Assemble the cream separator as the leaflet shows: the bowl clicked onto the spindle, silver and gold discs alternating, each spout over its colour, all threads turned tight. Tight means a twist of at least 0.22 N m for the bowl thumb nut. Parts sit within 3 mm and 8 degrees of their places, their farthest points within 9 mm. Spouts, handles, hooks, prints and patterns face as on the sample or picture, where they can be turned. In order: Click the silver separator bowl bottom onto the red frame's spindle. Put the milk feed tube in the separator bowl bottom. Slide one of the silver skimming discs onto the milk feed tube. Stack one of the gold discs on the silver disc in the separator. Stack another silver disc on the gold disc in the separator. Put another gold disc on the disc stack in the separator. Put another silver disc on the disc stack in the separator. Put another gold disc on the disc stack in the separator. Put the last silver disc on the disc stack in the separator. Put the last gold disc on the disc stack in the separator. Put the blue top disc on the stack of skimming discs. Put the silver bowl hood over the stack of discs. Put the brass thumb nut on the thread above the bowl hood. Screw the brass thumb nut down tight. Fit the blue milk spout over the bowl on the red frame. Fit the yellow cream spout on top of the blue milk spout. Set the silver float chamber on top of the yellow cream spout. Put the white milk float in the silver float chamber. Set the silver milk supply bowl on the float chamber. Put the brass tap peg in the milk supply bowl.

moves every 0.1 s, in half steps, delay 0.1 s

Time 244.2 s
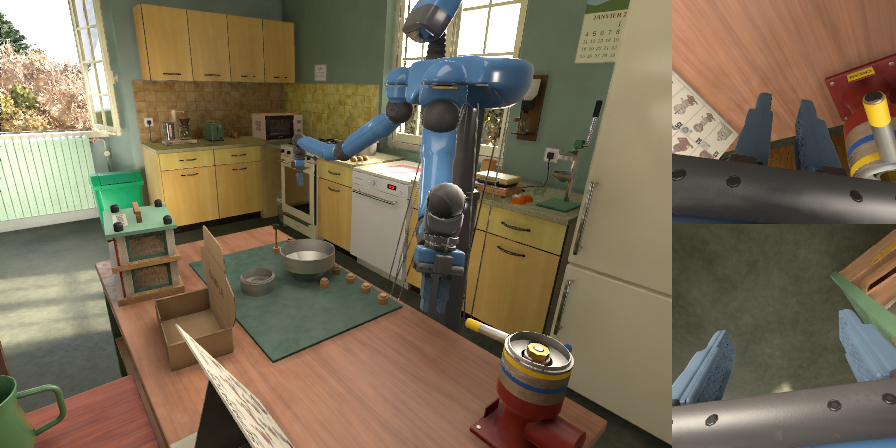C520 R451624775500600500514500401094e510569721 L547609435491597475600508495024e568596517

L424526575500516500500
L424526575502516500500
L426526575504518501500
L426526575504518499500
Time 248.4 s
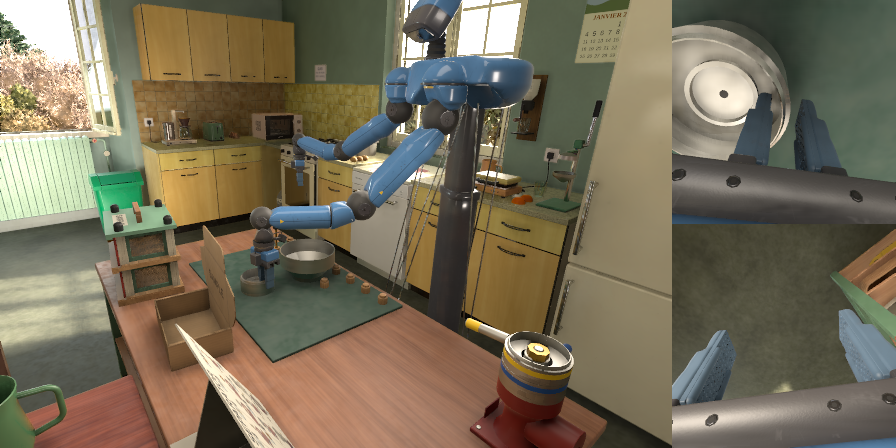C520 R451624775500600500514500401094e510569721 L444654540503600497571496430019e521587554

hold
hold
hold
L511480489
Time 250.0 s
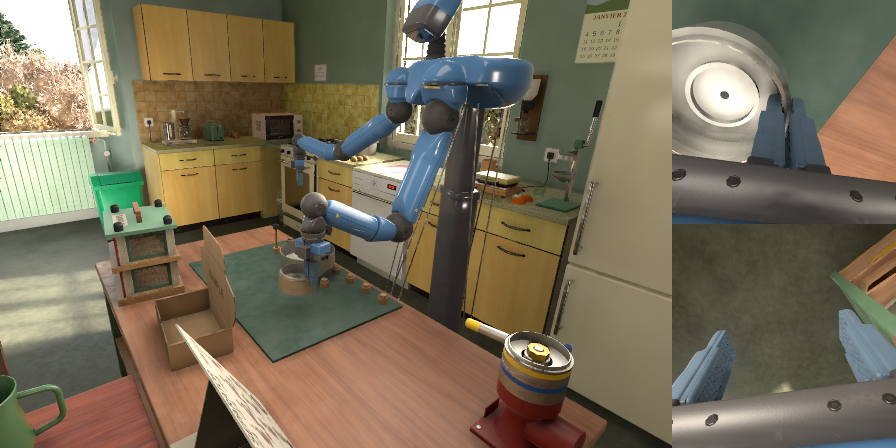C520 R451624775500600500514500401094e510569721 L487631503494599492579500439008e555604546

L576466429487490510500
L578466429487490508500
L578464427489488507500
L578464427487488504500
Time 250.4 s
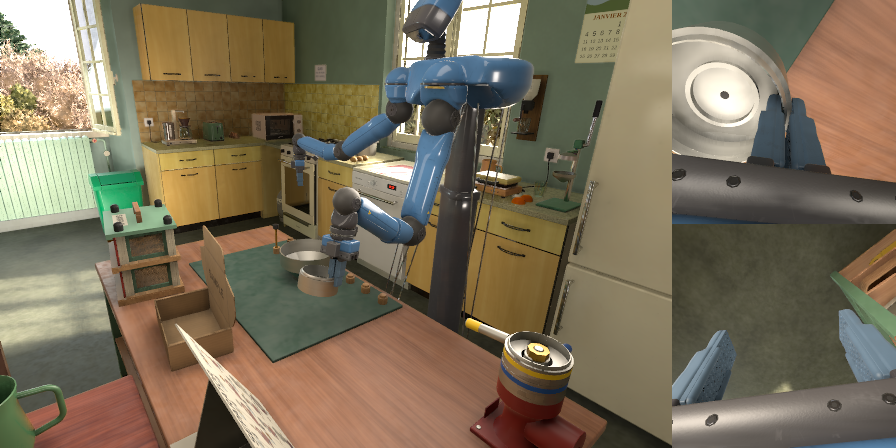C520 R451624775500600500514500401094e510569721 L505624487487598483584501445008e563605545

L580464427488488502500
L580464429488488502500
L580464429488486502500
L580466429488486500500
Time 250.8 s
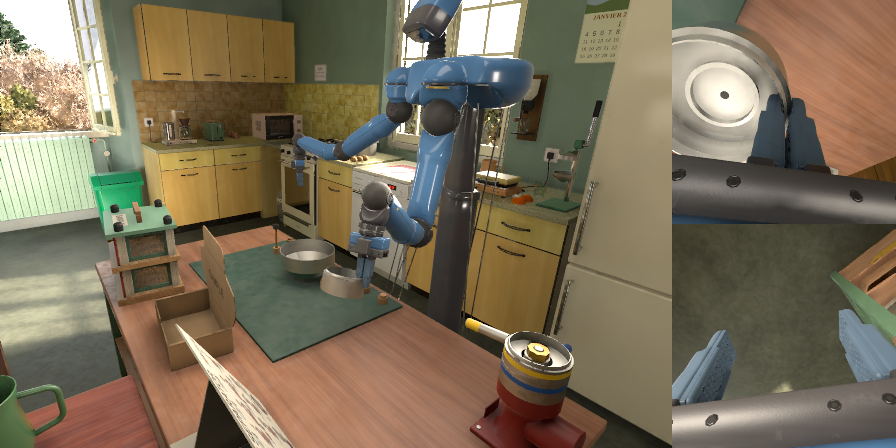C520 R451624775500600500514500401094e510569721 L522616472487595473588499453008e567605542

L580464427490488499500
L582462428490488499500
L582464430490486497500
L582466430490486497500
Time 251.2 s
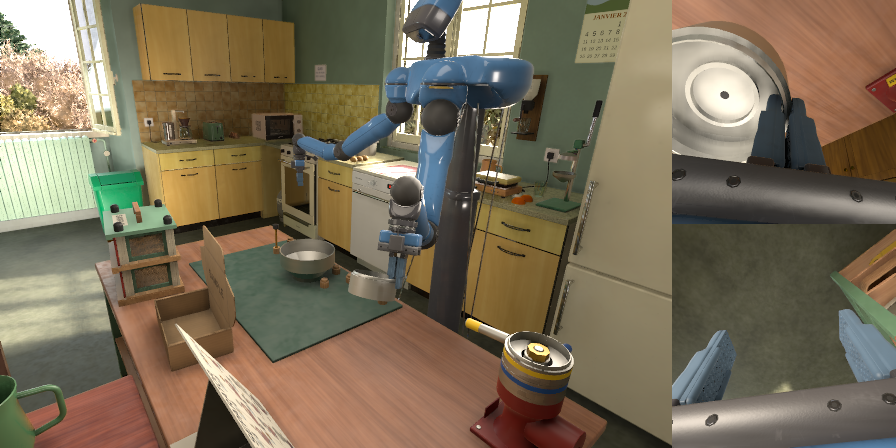C520 R451624775500600500514500401094e510569721 L541608456490593464593495462008e569603534

L582464430492488497500
L581464432495490495500
L581464432497490496500
L581466432499488496500
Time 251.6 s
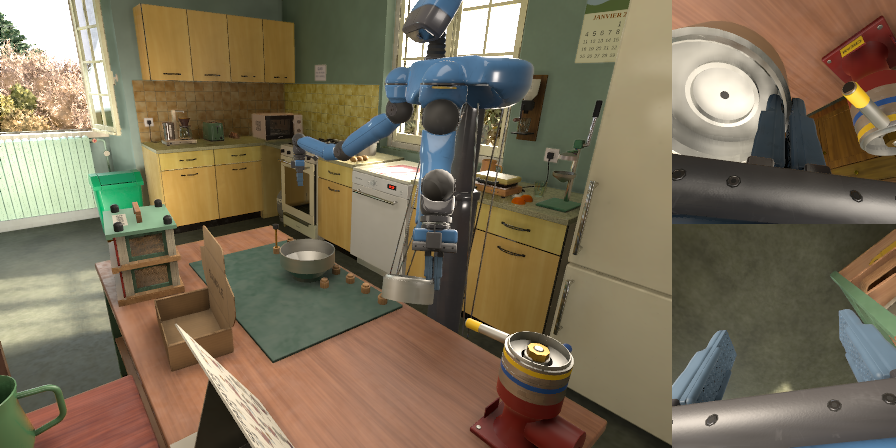C520 R451624775500600500514500401094e510569721 L559600440496591459595491471008e573599522

L581470432501490494500
L581478434505490495500
L583486434511490495500
L585496434519492496500
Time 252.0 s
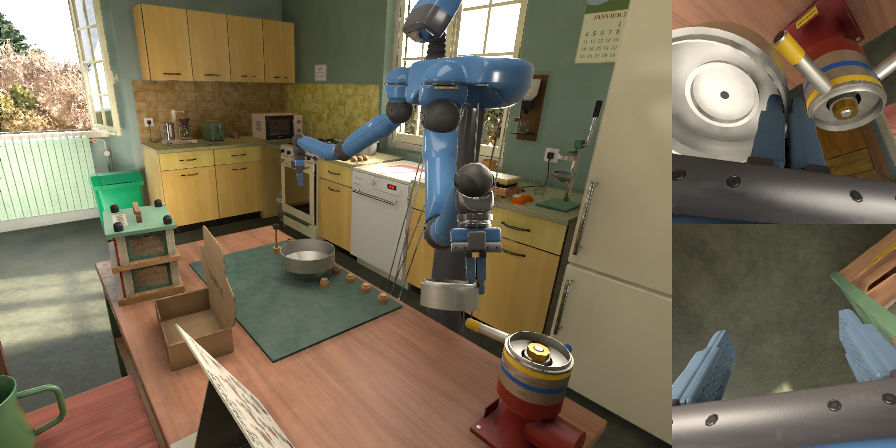C520 R451624775500600500514500401094e510569721 L577595425503592462597488479008e579590507

L584506438524494499500
L576510443530494500500
L569510450534494500500
L558508459532494502500
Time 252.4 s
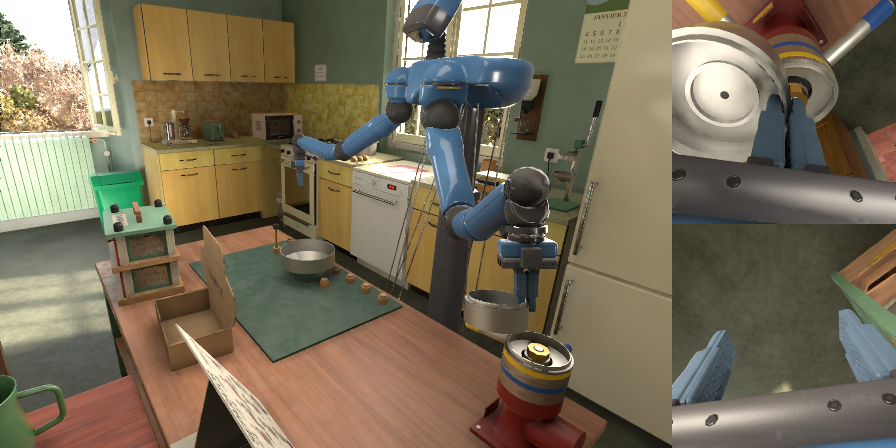C520 R451624775500600500514500401094e510569721 L595596412506598483598491481008e587573491

L549506464526496503500
L542504467516498502500
L538504469506498501500
L525502477
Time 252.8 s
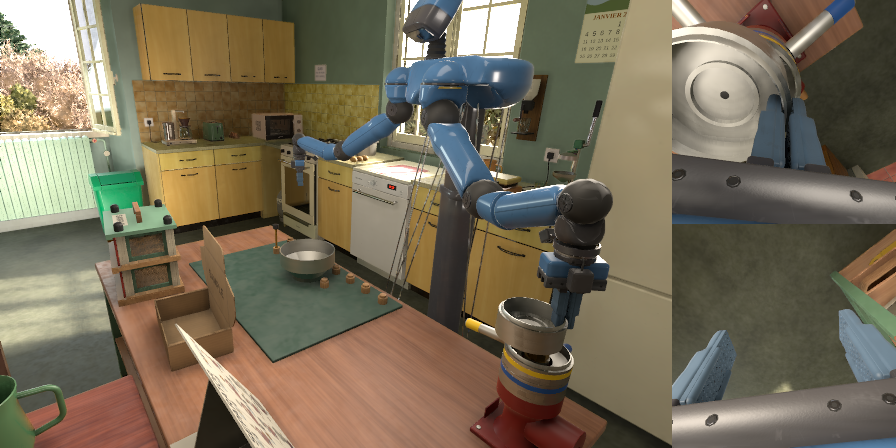C520 R451624775500600500514500401094e510569721 L606598405504600499598496483008e592558482

hold
hold
hold
L498500502500498502500
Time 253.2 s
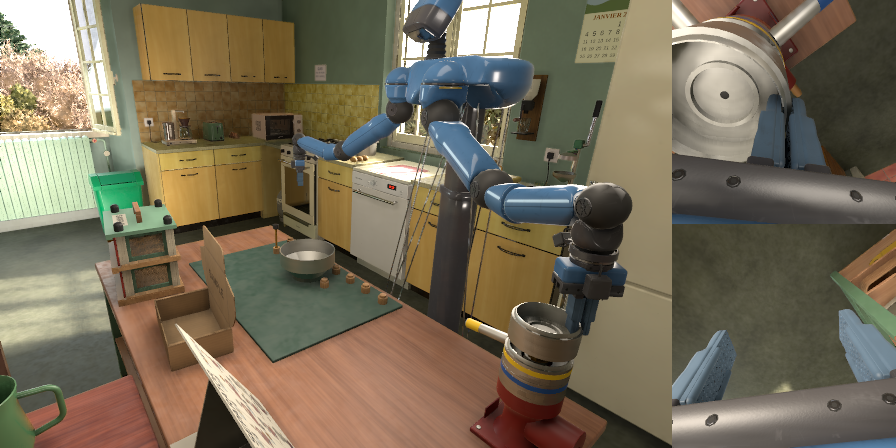C520 R451624775500600500514500401094e510569721 L609598402504600499598496483008e594553480

hold
L502502500
L500508500
L498512500
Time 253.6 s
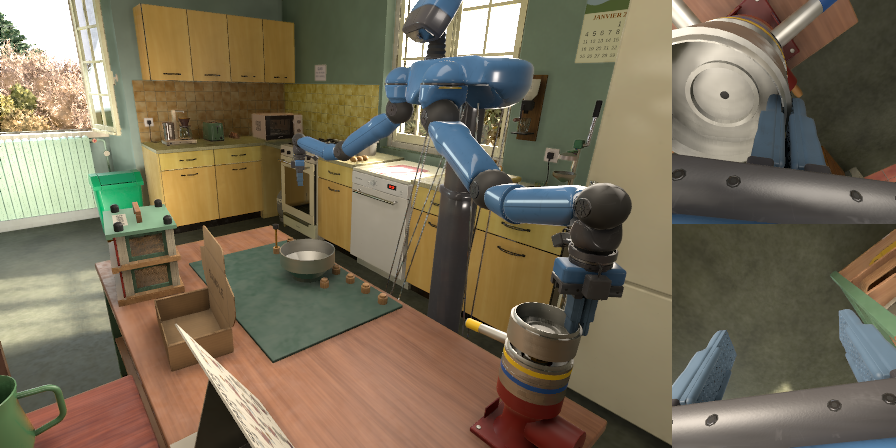C520 R451624775500600500514500401094e510569721 L609599402504600499599496484008e594553480

L498516502
L500514500
L500508500
hold
